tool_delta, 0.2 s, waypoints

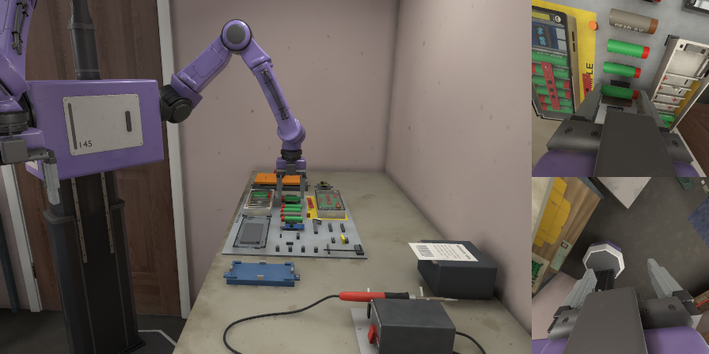R -417 210 588, 0 100 0, -70 0 -72, 94. L 81 390 1170, 0 100 0, -100 0 8, 64. Base. Camera 439, 0 27 96, 100 1 0

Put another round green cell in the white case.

R499501500500500500500 L490533477500500500494 B500500500
